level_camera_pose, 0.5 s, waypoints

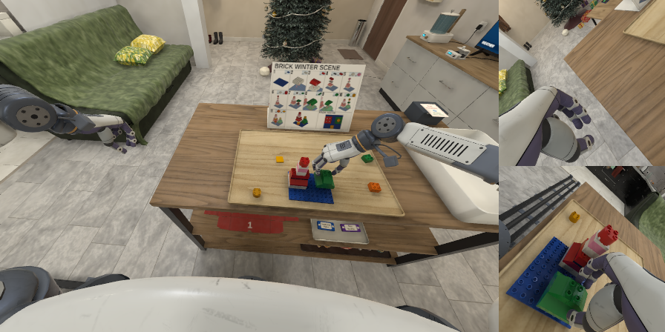R 282 490 366, 0 100 0, -99 0 10, 40, tips 15 19 125, 24 74 125, 5 74 125, -10 41 59, -22 40 53. L -391 373 380, 0 100 0, -26 0 -97, 16, tips 15 -31 124, 24 -62 126, 6 -62 125, -10 -40 66, -22 -39 60. Base. Head 5 51. Camera 1364, 0 78 63, 100 0 0
R571623341500600500401500510040t500500500i500500500m500500500r500500500l500500500 L402593345500600500474500403016t500500500i500500500m500500500r500500500l500500500 B500500500 E500500

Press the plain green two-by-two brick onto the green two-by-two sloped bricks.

R578614345500600500403500526038t501501500i500498500m501499500r500501506l501499505 Lm500499501l500499500
